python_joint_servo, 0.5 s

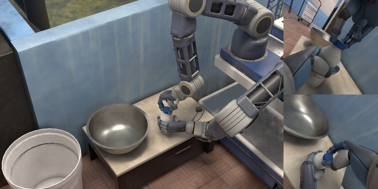R joints 7 58 15 128 76 -51 3, 571 -194 337, 0 0 -100, 23 -97 0, 25, tips 13 20 104, 19 56 105, 6 59 105, -8 37 47. L joints 2 110 31 96 -50 -80 48, 568 -223 273, 9 -99 -5, -100 -8 -2, 22, tips 14 -20 102, 17 -58 104, 3 -50 105, -10 -57 102. Torso joints 139. Camera 1274 732 1433, -40 -64 -66, -84 55 -2
right.servo_j([0.117, 1.014, 0.258, 2.227, 1.329, -0.881, 0.053])
right.gripper.move(0.025)
right.move_thumb(0.013, 0.020, 0.104)
right.move_index(0.019, 0.056, 0.105)
right.move_middle(0.006, 0.059, 0.105)
right.move_ring(-0.008, 0.037, 0.047)
left.servo_j([0.033, 1.911, 0.550, 1.677, -0.867, -1.397, 0.832])
left.gripper.move(0.022)
left.move_thumb(0.014, -0.020, 0.102)
left.move_index(0.017, -0.058, 0.104)
left.move_middle(0.003, -0.050, 0.105)
left.move_ring(-0.010, -0.057, 0.102)
torso.move(0.139)

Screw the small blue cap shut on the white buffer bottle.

right.servo_j([0.234, 1.088, 0.367, 1.910, 2.128, -1.011, 0.057])
right.gripper.move(0.010)
right.move_thumb(0.017, 0.056, 0.088)
right.move_index(0.018, 0.041, 0.099)
right.move_middle(0.005, 0.041, 0.097)
left.servo_j([0.034, 1.913, 0.549, 1.676, -0.866, -1.395, 0.835])
left.gripper.move(0.007)
left.move_thumb(0.017, -0.053, 0.090)
left.move_index(0.017, -0.040, 0.099)
left.move_middle(0.004, -0.039, 0.100)
left.move_ring(-0.010, -0.053, 0.101)
